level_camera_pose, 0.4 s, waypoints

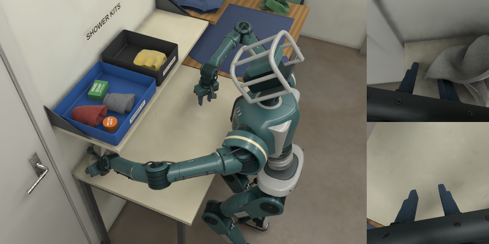R 92 1342 1296, -5 100 8, -86 0 -51, 40. L -431 1451 976, -60 74 32, 63 18 76, 36. Base. Camera 2255, -1 76 65, 100 1 0
R523836574495600508414500449040 L392863494440574532563518576036 B500500500

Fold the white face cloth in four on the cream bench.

L391863495440574532563518576032
